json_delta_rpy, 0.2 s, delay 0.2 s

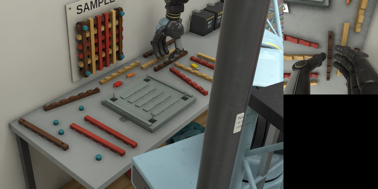R 870 -291 894, 9 4 -100, 93 36 9, 23, tips 0 -26 176, 30 20 178, 0 20 178, -30 20 178. Camera -377 513 1676, 73 -40 -56, -47 -88 2

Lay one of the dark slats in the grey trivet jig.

{"arm": {"position": {"x": 0.5, "y": 0.1, "z": -9.2}, "rotation": {"roll": -0.4, "pitch": -0.3, "yaw": 0.0}, "grip": 0.14, "thumb": {"thumb_x": 0.0, "thumb_y": 2.2, "thumb_z": -0.5}, "index": {"index_x": 0.0, "index_y": 1.0, "index_z": 0.9}, "middle": {"middle_x": 0.0, "middle_y": 0.7, "middle_z": 1.3}, "ring": {"ring_x": 0.0, "ring_y": 1.3, "ring_z": 0.5}}}
